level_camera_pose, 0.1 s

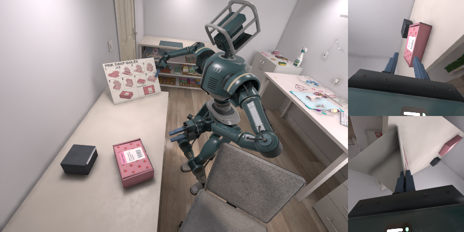R -101 597 1327, -36 63 -69, 52 -48 -71, 3. L 47 592 598, -93 23 -30, 22 97 7, 40. Base. Camera 1551, 6 61 79, 100 -10 0
R475649582464563431552452429003 L512648400407523470522597507040 B500500500

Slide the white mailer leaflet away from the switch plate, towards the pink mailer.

R477650584472564428560454435000
